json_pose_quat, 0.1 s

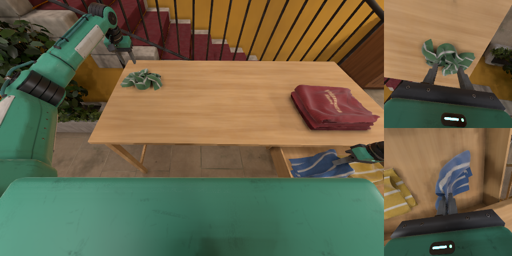R 310 -684 819, 0 24 -97, 2 97 24, 3. L 802 344 1024, 21 0 -98, 0 100 0, 50. Base. Head 0 57. Camera 124 -2 1415, 54 0 -84, 0 -100 0
{"right": {"position": [0.310, -0.684, 0.819], "rotation": [0.003, -0.007, -0.993, -0.122], "gripper": 0.003}, "left": {"position": [0.802, 0.344, 1.024], "rotation": [0.104, 0.000, 0.995, -0.001], "gripper": 0.050}, "base": [0.000, 0.000, 0.000], "head": [0.002, 1.001]}

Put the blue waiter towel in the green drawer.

{"right": {"position": [0.311, -0.701, 0.800], "rotation": [0.002, -0.006, -0.993, -0.114]}, "left": {"position": [0.803, 0.344, 1.024]}, "head": [0.002, 0.999]}
